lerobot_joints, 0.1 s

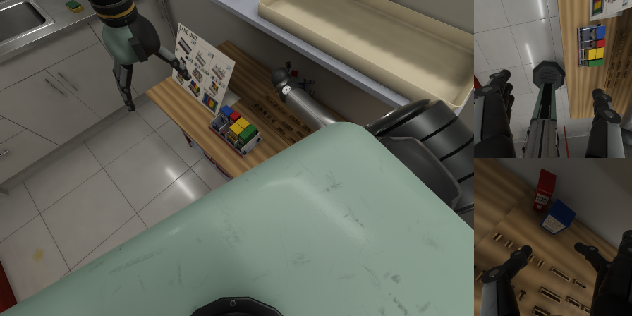R joints 8 36 -8 80 14 -77 120, 542 -616 139, 18 -63 -76, -65 -65 39, 69, tips 0 -44 145, 23 102 129, 0 43 146, -23 102 129. L joints 130 3 -110 92 -71 39 -91, 484 -40 503, 0 0 -100, 0 -100 0, 126, tips 0 76 145, 23 -74 147, 0 -74 147, -23 -74 147. Torso joints 917. Base. Head -31 66. Camera 106 -34 820, 35 -21 -91, -52 -86 0
{"right_j1.pos": 8.5, "right_j2.pos": 36.4, "right_j3.pos": -8.2, "right_j4.pos": 80.3, "right_j5.pos": 14.2, "right_j6.pos": -76.5, "right_j7.pos": 120.3, "right_grip.pos": 55, "right_thumb_x.pos": 0.0, "right_thumb_y.pos": -44.2, "right_thumb_z.pos": 145.0, "right_index_x.pos": 23.0, "right_index_y.pos": 102.4, "right_index_z.pos": 129.3, "right_middle_x.pos": 0.0, "right_middle_y.pos": 42.7, "right_middle_z.pos": 146.2, "right_ring_x.pos": -23.0, "right_ring_y.pos": 102.3, "right_ring_z.pos": 129.2, "left_j1.pos": 130.4, "left_j2.pos": 3.1, "left_j3.pos": -109.9, "left_j4.pos": 92.5, "left_j5.pos": -70.7, "left_j6.pos": 39.4, "left_j7.pos": -91.0, "left_grip.pos": 100, "left_thumb_x.pos": 0.0, "left_thumb_y.pos": 75.7, "left_thumb_z.pos": 144.9, "left_index_x.pos": 23.0, "left_index_y.pos": -74.0, "left_index_z.pos": 146.6, "left_middle_x.pos": 0.0, "left_middle_y.pos": -74.0, "left_middle_z.pos": 146.6, "left_ring_x.pos": -23.0, "left_ring_y.pos": -74.0, "left_ring_z.pos": 146.6, "t1.pos": 916.6, "forward.pos": 0.0, "left.pos": 0.0, "turn_left.pos": 0.0, "pan.pos": -31.1, "tilt.pos": 65.9}

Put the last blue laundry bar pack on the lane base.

{"right_j1.pos": 14.9, "right_j2.pos": 34.0, "right_j3.pos": -6.5, "right_j4.pos": 70.1, "right_j5.pos": 19.2, "right_j6.pos": -73.4, "right_j7.pos": 127.3, "right_grip.pos": 56, "right_thumb_x.pos": 0.0, "right_thumb_y.pos": -44.9, "right_thumb_z.pos": 144.9, "right_index_x.pos": 23.0, "right_index_y.pos": 102.1, "right_index_z.pos": 129.1, "right_middle_x.pos": 0.0, "right_middle_y.pos": 43.1, "right_middle_z.pos": 146.2, "right_ring_x.pos": -23.0, "right_ring_y.pos": 101.8, "right_ring_z.pos": 129.7, "left_j1.pos": 130.4, "left_j2.pos": 3.1, "left_j3.pos": -109.9, "left_j4.pos": 92.4, "left_j5.pos": -70.8, "left_j6.pos": 39.6, "left_j7.pos": -91.1, "left_grip.pos": 100, "left_thumb_x.pos": 0.0, "left_thumb_y.pos": 75.7, "left_thumb_z.pos": 144.9, "left_index_x.pos": 23.0, "left_index_y.pos": -74.0, "left_index_z.pos": 146.6, "left_middle_x.pos": 0.0, "left_middle_y.pos": -74.0, "left_middle_z.pos": 146.6, "left_ring_x.pos": -23.0, "left_ring_y.pos": -74.0, "left_ring_z.pos": 146.6, "t1.pos": 915.7, "forward.pos": 0.1, "left.pos": 0.2, "turn_left.pos": 0.0, "pan.pos": -31.1, "tilt.pos": 65.9}
